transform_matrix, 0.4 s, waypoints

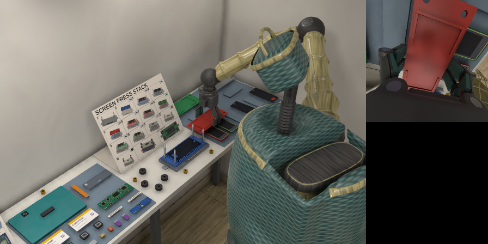R 692 -168 49, -1 0 -100, -95 -32 0, 92. Base. Camera -717 854 1306, 68 -43 -59, -52 -85 1
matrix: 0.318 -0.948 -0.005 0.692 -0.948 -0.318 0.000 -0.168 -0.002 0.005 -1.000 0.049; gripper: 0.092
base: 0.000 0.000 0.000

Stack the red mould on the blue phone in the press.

matrix: 0.310 -0.951 -0.010 0.680 -0.951 -0.310 -0.001 -0.144 -0.002 0.009 -1.000 0.123; gripper: 0.080
